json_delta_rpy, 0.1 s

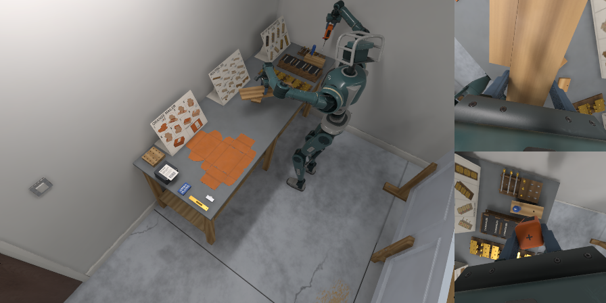R 405 -649 403, 10 -19 -98, -88 -48 1, 42. L 525 183 245, 1 0 -100, 76 -65 1, 76. Base. Camera -141 1584 1614, 33 -46 -82, -80 -59 1

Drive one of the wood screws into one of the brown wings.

{"right": {"position": {"x": 0.0, "y": -0.3, "z": -10.8}, "grip": 0.29}, "left": {"position": {"x": 0.1, "y": -0.4, "z": -10.8}, "grip": 0.60}}
